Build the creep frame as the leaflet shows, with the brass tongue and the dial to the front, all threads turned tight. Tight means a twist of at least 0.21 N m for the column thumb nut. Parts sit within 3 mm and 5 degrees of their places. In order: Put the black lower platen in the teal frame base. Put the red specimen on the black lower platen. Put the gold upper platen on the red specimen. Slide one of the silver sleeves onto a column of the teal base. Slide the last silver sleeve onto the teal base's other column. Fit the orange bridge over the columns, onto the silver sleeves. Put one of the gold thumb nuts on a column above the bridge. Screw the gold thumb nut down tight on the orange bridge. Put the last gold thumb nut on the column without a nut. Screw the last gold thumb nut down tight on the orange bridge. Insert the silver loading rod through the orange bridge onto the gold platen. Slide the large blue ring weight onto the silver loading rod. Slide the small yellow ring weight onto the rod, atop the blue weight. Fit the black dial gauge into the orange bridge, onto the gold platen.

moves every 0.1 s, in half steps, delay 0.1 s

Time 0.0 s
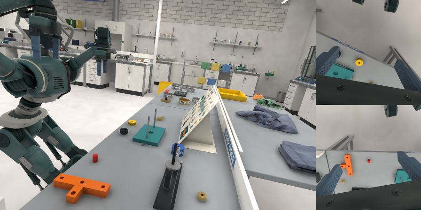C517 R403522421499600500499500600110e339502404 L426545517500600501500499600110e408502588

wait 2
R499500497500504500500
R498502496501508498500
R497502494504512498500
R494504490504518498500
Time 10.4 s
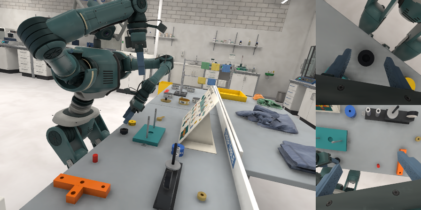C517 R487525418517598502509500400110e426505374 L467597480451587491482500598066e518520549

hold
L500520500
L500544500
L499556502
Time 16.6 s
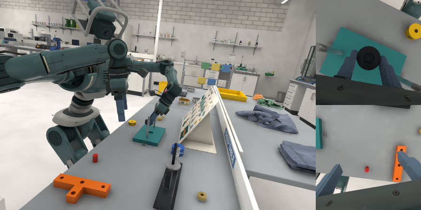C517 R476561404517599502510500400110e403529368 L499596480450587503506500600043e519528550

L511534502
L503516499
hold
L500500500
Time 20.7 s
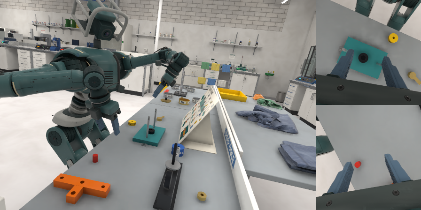C517 R462582409515593533591500459063e381541375 L502555481450587504507500600056e515508552

R462546510513426498491 L511402557499494490500e479452552
R464542509512432500500 L516434588500490484500e478464586
R467538509511440502496 L520464609500488479500e475478610
R474528506508456502500 L520494618500488479500e473496618
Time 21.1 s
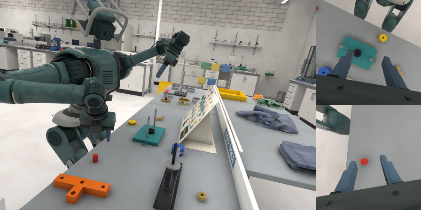C517 R455590411498589545600500506046e382541374 L504535489455589502504500600056e510498563

R483518502504470500500 L520514620500488479500e469510621
R492510502503484499500 L521530619502488480500e463522615
L521540616503486479500e459532610
L521548612503488479500e454542603
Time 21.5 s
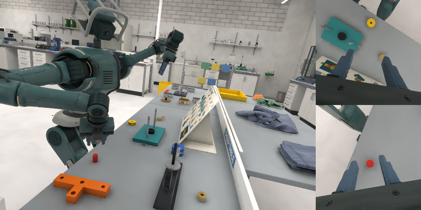C517 R449596412483587547594499535042e385539373 L508536518472596498493500600056e503499589

L521554612502488480500e448550597
L520558609504488481500e443556590
L519560606506488482500e443560578
L516558600506490482500e439560569
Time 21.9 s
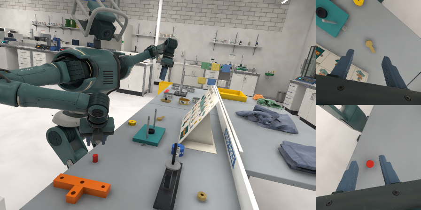C517 R449596412483587547594499535042e385539373 L512546539485599497485501599056e491510610

L513554589505490484500
L511540564503492488500
L509530544502496492500
L505516524
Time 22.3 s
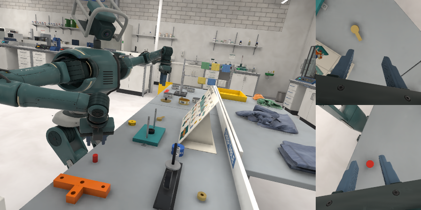C517 R450596412483587547594499535042e385539373 L515559560498600499477501597056e479522623

hold
hold
hold
hold
